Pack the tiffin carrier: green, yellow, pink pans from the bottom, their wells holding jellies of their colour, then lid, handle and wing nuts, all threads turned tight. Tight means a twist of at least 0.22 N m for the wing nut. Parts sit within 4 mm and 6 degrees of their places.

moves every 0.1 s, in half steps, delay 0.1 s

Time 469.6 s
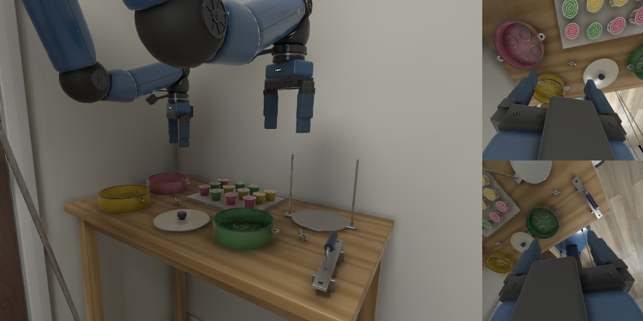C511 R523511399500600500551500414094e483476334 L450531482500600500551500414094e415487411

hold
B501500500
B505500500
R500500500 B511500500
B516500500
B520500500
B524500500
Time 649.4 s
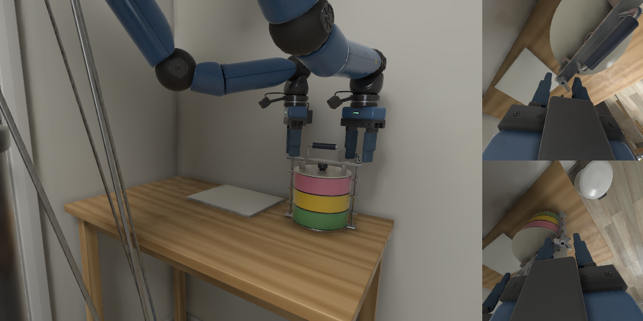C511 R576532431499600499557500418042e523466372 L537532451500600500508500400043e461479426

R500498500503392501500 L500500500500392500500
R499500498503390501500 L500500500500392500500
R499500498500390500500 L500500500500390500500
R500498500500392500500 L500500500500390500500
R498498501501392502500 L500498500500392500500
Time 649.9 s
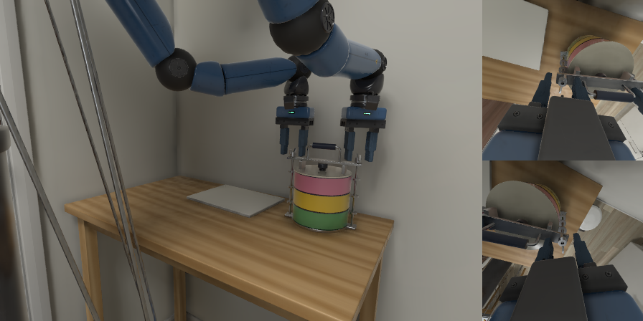C511 R576532431499600499600501507042e523466372 L537532451499600499590501457043e462479426

R498500501503390501500 L500498500503392501500
R500500500503390501500 L500500500503390501500
R500500500501392502500 L499500498500390500500
R500498500501392502500 L497498499500392500500
R500498500503390501500 L498498501500392500500
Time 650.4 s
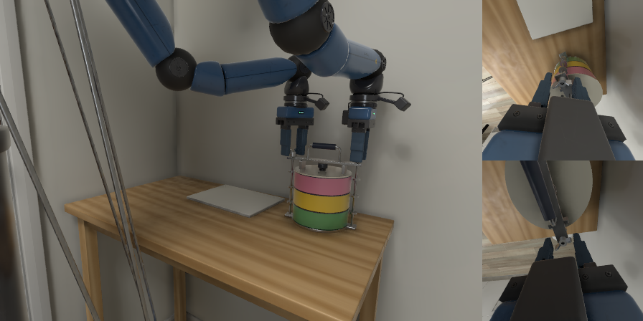C511 R575532431498600499545502589042e523466372 L537532451499600500583501555043e462479426

R499500498503390501500 L500500500502392499500
R499500498503392501500 L500500500503390501500
R500498500503400501500 L499500498501398502500
R500500500500436500500 L500500500500438500500
R500500500 L500500500500478500500
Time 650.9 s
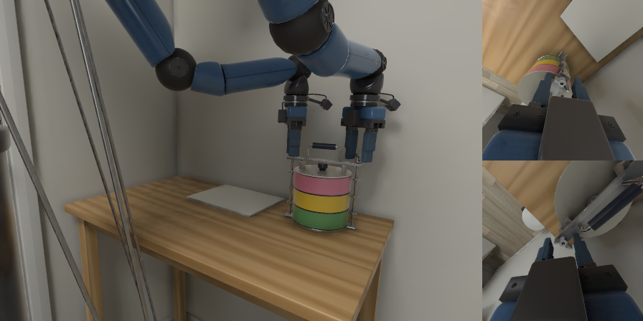C511 R575532431498600499448500585042e523466372 L537532451499600500497500600043e462479426

hold
L500498500
R500498500500500500475 L500498500500502500474
R500498500500504500500 L500498500500504500500
R499500498500508500500 L500500500500508500500
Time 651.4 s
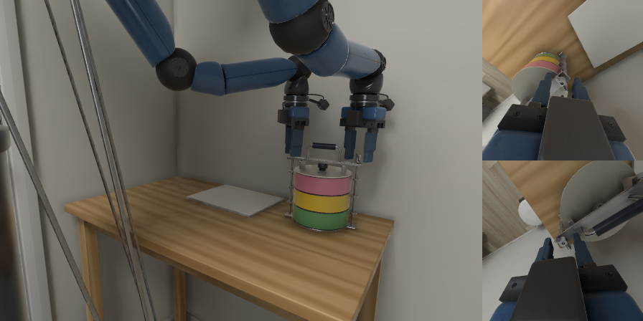C511 R575532431499600498439500580042e523466372 L537532451499600499488500599043e462479426

R499500498500516500500 L500500500500516500500
R499500498500528500500 L500498500499528498500
R500500500500552500500 L500498500499550498500
R500500500499574498497 L498500501500572500500
R500500500497588499500 L498500501500590500500
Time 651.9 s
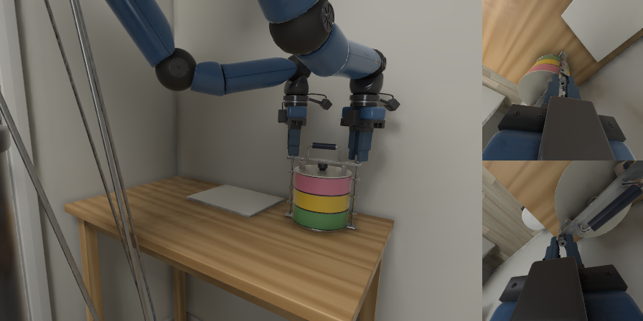C511 R575532431498600499461500592017e523466372 L537532451499600499512501599017e462479426

R500500500497596499500 L498500501500598500500
R499500498499602498500 L500500500500602500500
R499500498499604498500 L500500500499602498500
R499500498497602499500 L500500500497602499500
R499500498497602499500 L500500500498602501500
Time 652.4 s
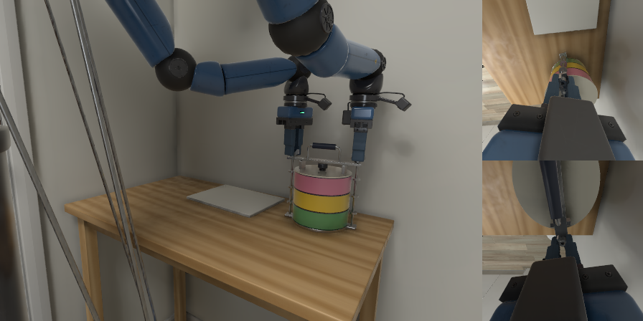C511 R575532431499600499549501587015e523466372 L537532451499600500586501551017e461479426

R499500498497602499500 L500500500500604500500
R499500498498604501500 L500500500500604500500
R500500500498604501500 L499500498500602500500
R500500500497602499500 L499498498499602498500
R500498500499602498500 L499498498497602499500
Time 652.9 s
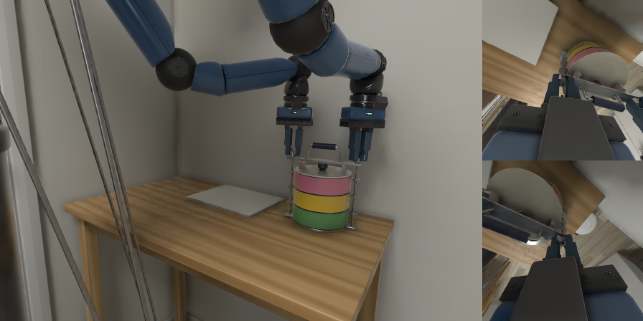C511 R575532431498600499600502508015e523466372 L537533451499600500591501458017e462479426

R500498500499602498500 L498500501498602501500
R500498500497602499500 L498500501500602500500
R500498500497602499500 L498500501500604500500
R500498500499602498500 L498500501500604500500
R500498500499604498500 L498500501500602500500
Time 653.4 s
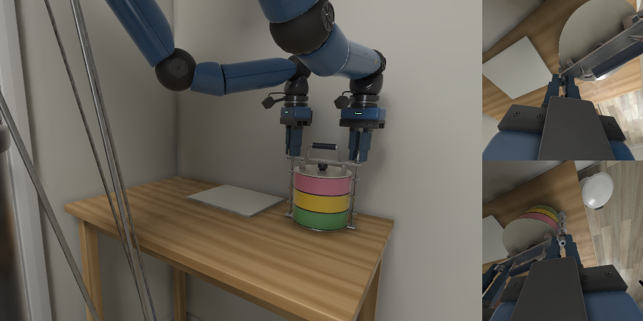C511 R575532431498600499564500423015e523466372 L537532451499600499516499401017e461479426

R500498500499604498500 L500500500500602500500
R502500499499604498500 L500500500500604500500
R499500498497602499500 L500498500499602498500
R499500498497602499500 L500498500499602498500
R499500498499602498500 L500500500500602500500
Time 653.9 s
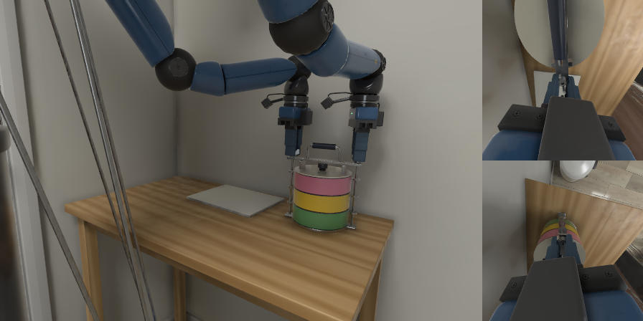C511 R575532431499600499472499404015e523466372 L537533451499600500428499431017e461479426

R499500498499604498500 L500500500500604500500
R499500498498604501500 L500500500500604500500
R500500500498602501500 L500500500500602500500
R500500500499602498500 L500500500498602501500
R500500500499602498500 L499500498498602501500
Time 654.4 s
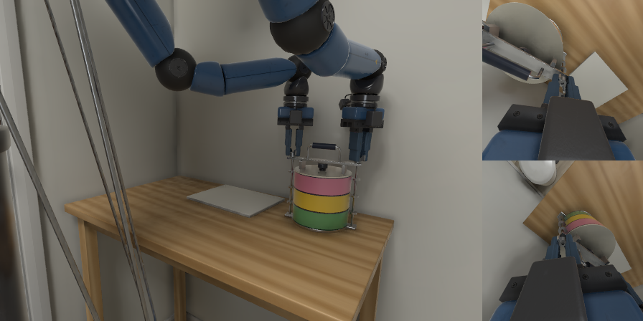C511 R575532431498600499405498470015e523466372 L537533451499600500402499521017e462479426

R500500500497602499500 L499498498499602498500
R500500500497596499500 L499498498499596498500
R500498500499560498500 L498500501500560500500
L498500501500522500500
R500498500500504500500
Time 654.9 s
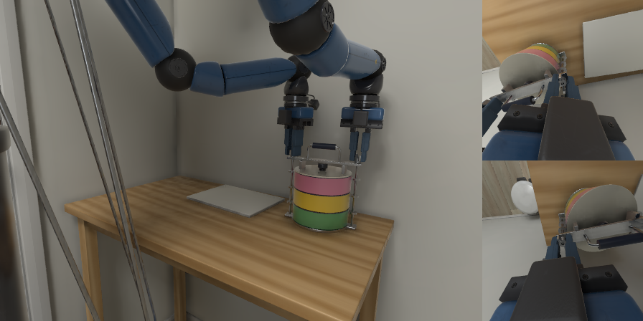C511 R575532431499600499414499550015e523466372 L537533451499600500450500587017e461479426

hold
hold
R500498500500488500527 L498500501500488500525
R500498500500470500500 L500500500500472500500
R499500498500438500500 L500498500501440502500
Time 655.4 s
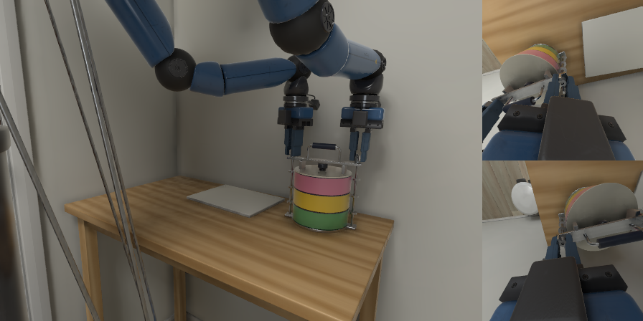C511 R575532431498600499413499549015e523466372 L537533451500600500449500586017e461479426

R499500498501408502500 L500498500501408502500
R500500500503394501500 L500498500500394500500
R500498500503392501500 L500500500502390499500
R499500498501392502500 L500500500502390499500
R500500500501390502500 L499500498500392500500
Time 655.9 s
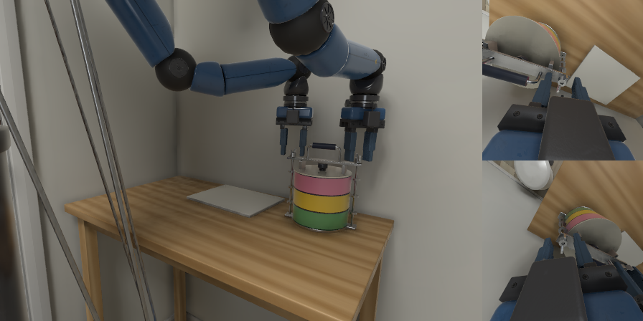C511 R575532431499600499405498469042e523466372 L537533451499600500402499521042e461479426

R500498500503390501500 L499498498501392502500
R500498500503392501500 L500498500501390502500
R499500498501392502500 L500500500500390500500
R500500500501390502500 L500500500500392500500
R498500501503390501500 L500500500500392500500
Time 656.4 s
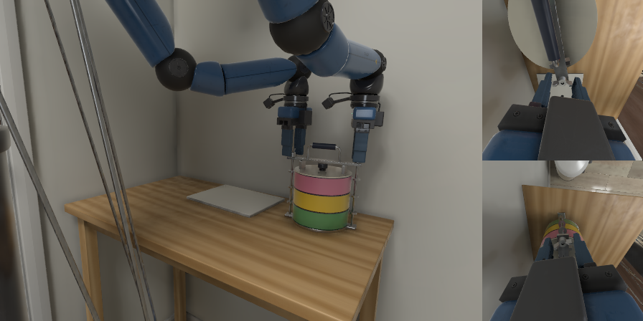C511 R576532431498600499478498403042e523466372 L537533451499600500432499427042e461479426

R498500501503392501500 L500498500501390502500
R499500498501392502500 L498498501501390502500
R500498500500390500500 L499498498502392499500
R500498500503390501500 L499500498502392499500
R500500500503392501500 L500500500500390500500
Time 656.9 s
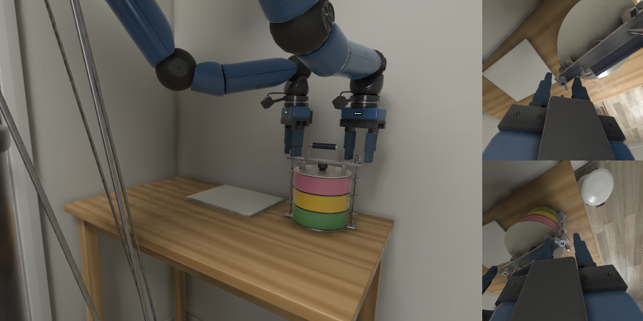C511 R575532431499600499573500432042e523466372 L537532451499600500529500404042e461479426

R499500498503392501500 L500500500501390502500
R499498498501390502500 L500500500501390502500
R500498500500390500500 L500500500500392500500
R500500500502392499500 L500498500502392499500
R498500501503392501500 L498498501502390499500
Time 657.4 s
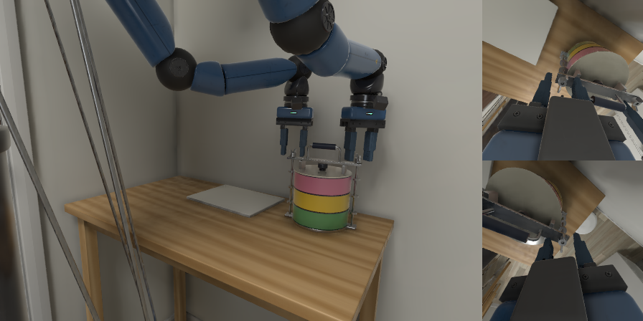C511 R576532431499600499596502528042e523466372 L537533451499600499597501476042e462479426

R500498500501390502500 L497500499500390500500
R500498500501390502500 L499500498500390500500
R500500500503390501500 L500500500501392502500
R500500500503392501500 L500498500501392502500
R499500498503392501500 L500498500502390499500
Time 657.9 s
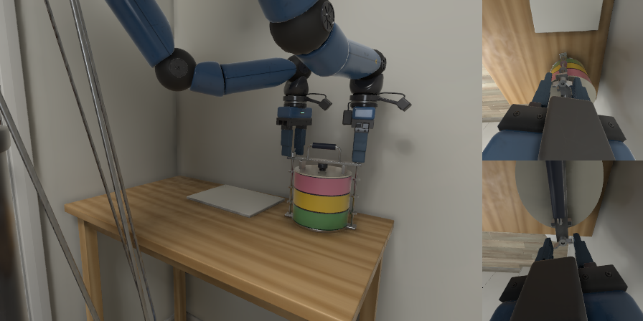C511 R575532431498600499525501597042e523466372 L537533451499600499570501571042e462479426

R500498500503392501500 L500500500502392499500
R500500500500398500500 L500500500500400500500
R500498500500436500500 L500498500500436500500
hold
hold
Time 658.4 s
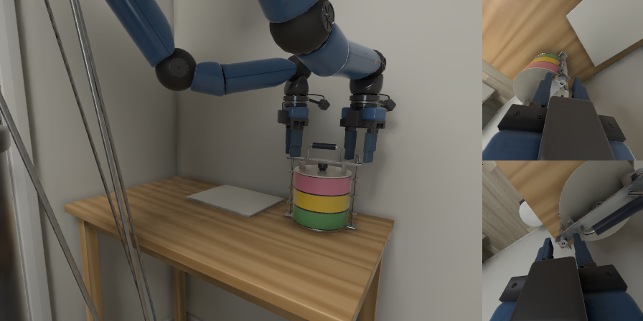C511 R575532431499600499441500580042e523466372 L537533451499600499489501599042e462479426

R499500498500500500500
L499500498500500500500
hold
R498500501500500500475 L500500500500500500475
R498500501500504500500 L500500500500504500500
R500498500500508500500 L498500501500508500500
R500498500500516500500 L498498501500516500500
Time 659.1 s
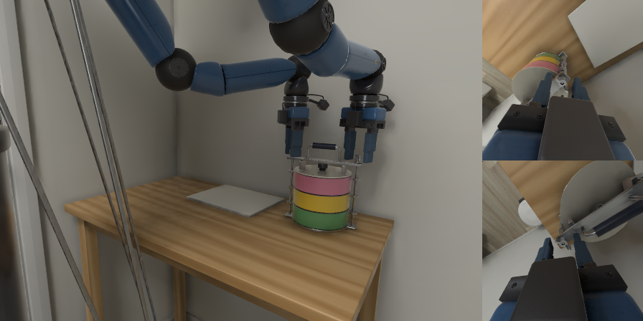C511 R575532431498600499440500580042e523466372 L537533451499600499489500599042e462479426

R500500500500528500500 L500498500500528500500
R500500500499550498500 L503498501500550500500
R500500500499572498497 L501500502500572500500
R500500500499590498500 L500500500499590498500
R500500500497598499500 L500500500499598498500
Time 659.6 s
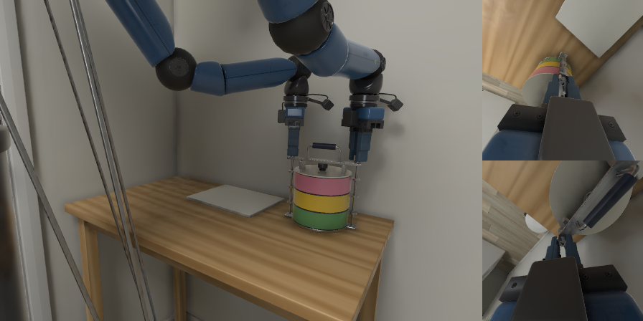C511 R575532431499600499475501597015e523466372 L537533451499600500527501596017e462479426

R500500500497602499500 L500500500500602500497
R500500500499602498500 L500500500500602500509
R500500500499602498500 L500500500498602501500
R500500500500602500500 L499500498498602501500
R500500500498604501500 L499500498498604501500
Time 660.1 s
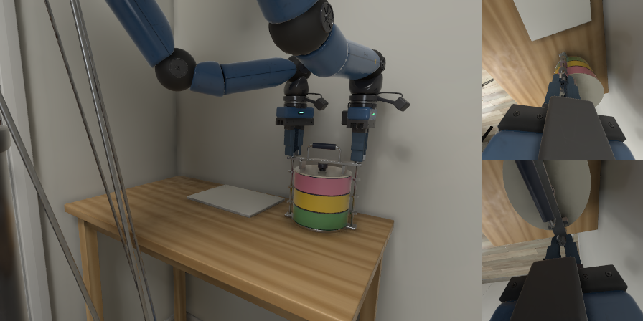C511 R575532431499600499564502576015e523466372 L537533451499600500594501534015e462479426

R500500500497604499500 L500500500499604498500
R500500500497602499500 L498500501499602498500
R500500500499602498500 L498500501500602500500
R500500500499604498500 L498500501499604503500
R500500500497604499500 L499500498498604501500
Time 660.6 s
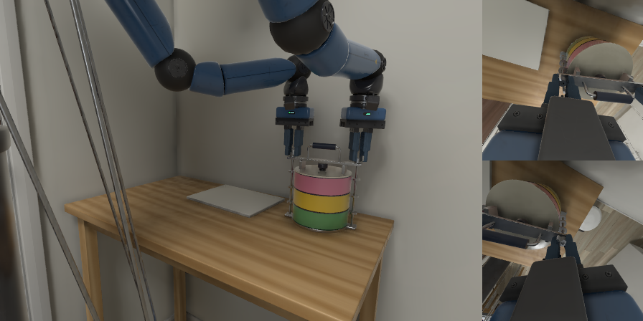C511 R575532431498600499599501490015e523466372 L537533451500600500581500441017e461479426

R500500500497602499500 L500500500500602500500
R500498500499602498500 L498500501500602500500
R500498500499602498500 L500498500500602500500
R500500500499602498500 L500498500499602498500
R500500500499602498500 L500498500499602498500
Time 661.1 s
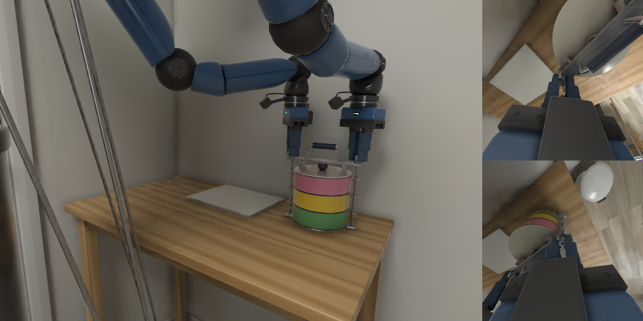C511 R575532431499600499547500412015e523466372 L537533451499600500497500400017e462479426

R500500500500602500500 L498500501500602500500
R499498498500604500500 L500500500500604500500
R499498498497604499500 L500500500498604501500
R500500500497602499500 L500500500498602501500
R500500500497602499500 L500500500500602500500
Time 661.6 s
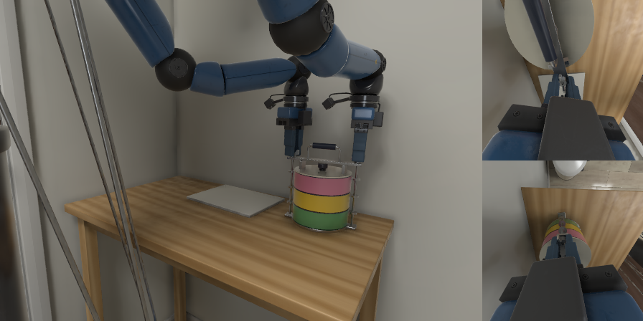C511 R575532431499600499454498411015e523466372 L537533451499600499415499447017e462479426

R500500500499604498500 L500500500499604498500
R500500500499602498500 L499500498499602498500
R500500500499602498500 L499498498500602500500
R500500500497604499500 L499498498500604500500
R500500500497602499500 L498500501498602501500
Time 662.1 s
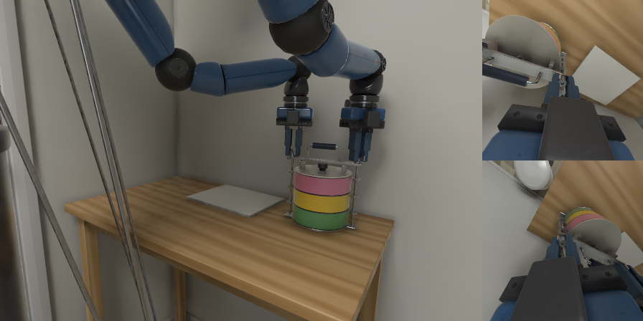C511 R575532431499600499401499488015e523466372 L537533451499600500408499540017e462479426

R500500500499594498500 L498500501498594501500
R500500500499560498500 L498500501500560500500
R500498500500522500500
hold
L500500500500500500500
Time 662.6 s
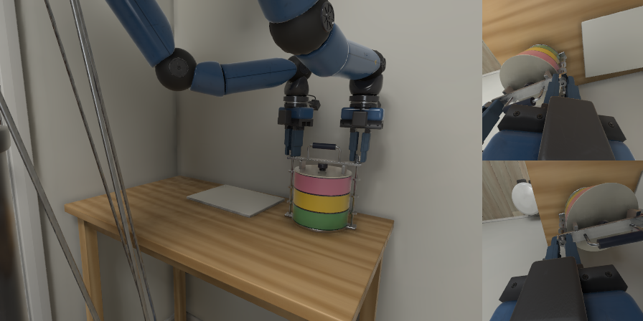C511 R575532431498600499414499552015e523466372 L537533451499600500451500587017e462479426

R500500500500498500527 L500500500500498500526
R500500500500488500500 L500500500500490500500
R500500500500472500500 L500500500500474500500
R500500500500440500500 L500498500500442500500
R499500498503408501500 L500498500500410500500
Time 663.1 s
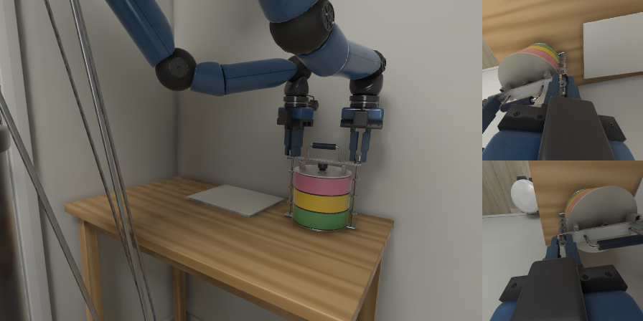C511 R575532431498600499409499543016e523466373 L537533451499600500443500582017e462479426

R499498498503394501500 L500500500502398499500
R499498498503390501500 L500500500502396499500
R500498500501390502500 L499498498500394500500
R500500500501392502500 L497498499501394502500
R500500500503392501500 L498500501501396502500
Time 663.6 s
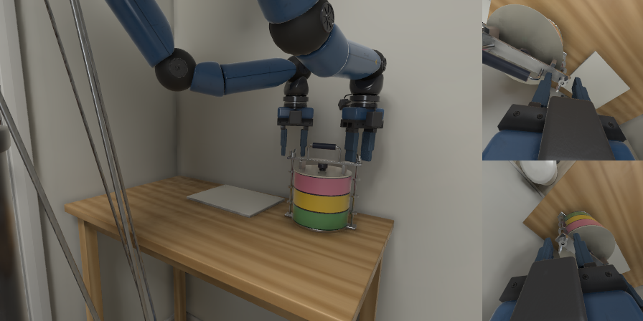C511 R575532431498600499413498450042e523466372 L537533451500600500400500504043e461479426

R500500500503392501500 L500500500500396500500
R500498500501390502500 L500500500500394500500
R500498500501390502500 L500500500501394502500
R498500501503390501500 L500498500501396502500
R497500499503392501500 L500498500502396499500
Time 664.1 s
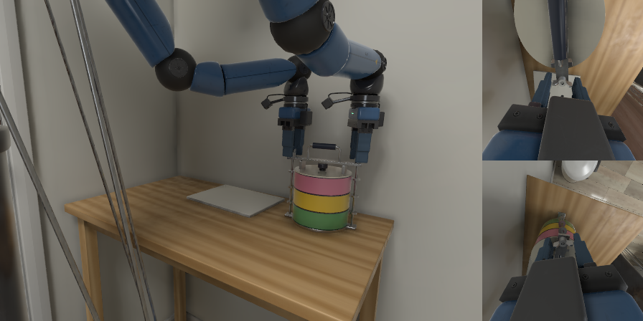C511 R576532431498600499499499400042e523465373 L537533451499600499443499418043e462479426

R499500498502392499500 L499500498502396499500
R500498500500390500500 L499500498500402500500
R500498500501390502500 L500500500500438500500
R500498500501392502500
R500500500503392501500
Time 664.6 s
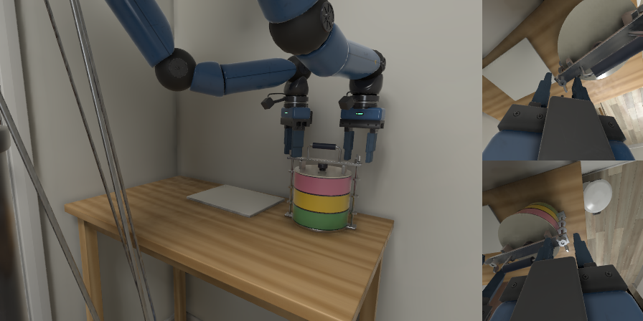C511 R575532431499600499585501448042e523466372 L537533451499600500524500403043e461479426

R500500500503390501500
R500500500501390502500
R500500500501390502500
R500498500503392501500
R499500498503392501500
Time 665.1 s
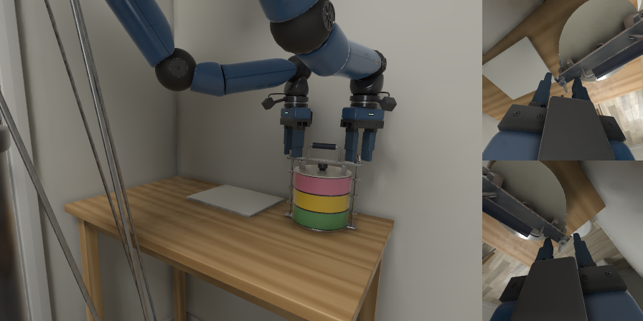C511 R576532431498600499588502547042e523465373 L537533451499600500525500403043e461479426

R499500498502390499500
R500500500502390499500
R498498501501392502500
R498498501501392502500
R500500500503392501500
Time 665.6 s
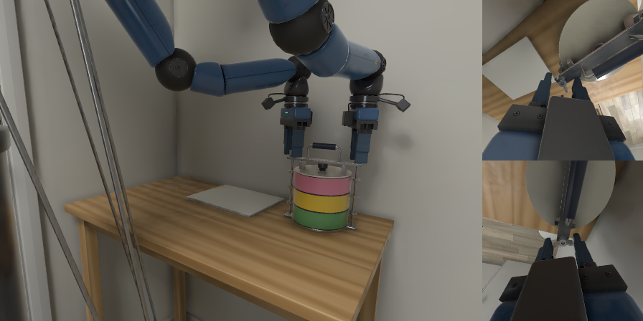C511 R575532431499600499505501600042e523466372 L537533451499600500525500403043e461479426

R500500500503398501500
R500498500500436500500
R500498500500478500500
hold
R499500498
